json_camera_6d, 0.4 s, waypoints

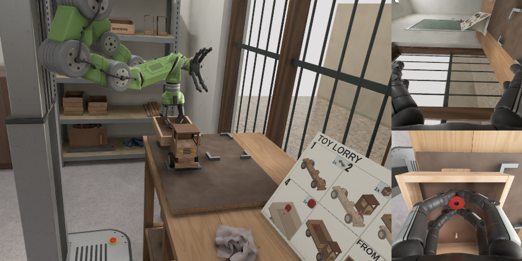R -98 -26 1295, -3 94 35, 95 -8 29, 3, tips 20 -9 144, 18 10 145, -18 3 144, -18 -3 145. L 53 -283 1434, 57 34 -75, -8 93 36, 126, tips 18 97 130, 18 -97 132, -18 -98 131, -18 98 132. Base. Camera 1364, 8 -93 -36
{"right": {"position": [-0.098, -0.026, 1.295], "rotation": [-0.298, -0.338, 0.892, 0.954, -0.076, 0.290], "gripper": 0.003, "thumb": [0.020, -0.009, 0.144], "index": [0.018, 0.010, 0.145], "middle": [-0.018, 0.003, 0.144], "ring": [-0.018, -0.003, 0.145]}, "left": {"position": [0.053, -0.283, 1.434], "rotation": [-0.818, 0.144, -0.556, -0.080, 0.930, 0.358], "gripper": 0.126, "thumb": [0.018, 0.097, 0.130], "index": [0.018, -0.097, 0.132], "middle": [-0.018, -0.098, 0.131], "ring": [-0.018, 0.098, 0.132]}, "base": [0.000, 0.000, 0.000]}

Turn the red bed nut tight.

{"right": {"position": [-0.101, -0.026, 1.294], "rotation": [0.563, -0.218, 0.797, 0.823, 0.227, -0.520], "gripper": 0.000, "thumb": [0.018, -0.001, 0.140], "index": [0.018, -0.005, 0.138], "middle": [-0.018, -0.011, 0.137], "ring": [-0.018, 0.013, 0.136]}, "left": {"position": [0.052, -0.283, 1.434], "rotation": [-0.818, 0.145, -0.556, -0.079, 0.930, 0.359], "gripper": 0.126, "thumb": [0.018, 0.097, 0.130], "index": [0.018, -0.097, 0.131], "middle": [-0.018, -0.097, 0.131], "ring": [-0.018, 0.098, 0.132]}, "base": [0.000, 0.000, 0.000]}
